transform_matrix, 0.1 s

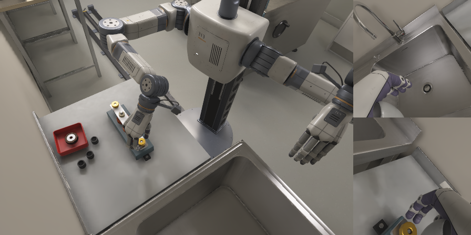R 585 63 933, 0 0 -100, 99 12 0, 39, tips 15 20 125, 24 73 125, 6 74 125, -10 40 66, -21 39 60. L 323 480 1110, 0 0 -100, -100 0 0, 96, tips 15 12 123, 21 -106 124, 4 -106 125, -13 -107 122, -28 -104 102. Base. Camera 833 412 1673, -46 -36 -81, -67 74 5
right matrix: -0.124 0.992 0.001 0.585 0.992 0.124 0.000 0.063 0.000 0.001 -1.000 0.933; gripper: 0.039; thumb: 0.015 0.020 0.125; index: 0.024 0.073 0.125; middle: 0.006 0.074 0.125; ring: -0.010 0.040 0.066; little: -0.021 0.039 0.060
left matrix: -0.001 -1.000 0.000 0.323 -1.000 0.001 0.000 0.480 0.000 0.000 -1.000 1.110; gripper: 0.096; thumb: 0.015 0.012 0.123; index: 0.021 -0.106 0.124; middle: 0.004 -0.106 0.125; ring: -0.013 -0.107 0.122; little: -0.028 -0.104 0.102
base: 0.000 0.000 0.000

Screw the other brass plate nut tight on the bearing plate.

right matrix: -0.123 0.992 0.001 0.585 0.992 0.123 0.000 0.063 0.000 0.001 -1.000 0.934; gripper: 0.032; thumb: 0.015 0.025 0.125; index: 0.024 0.068 0.125; middle: 0.006 0.070 0.125
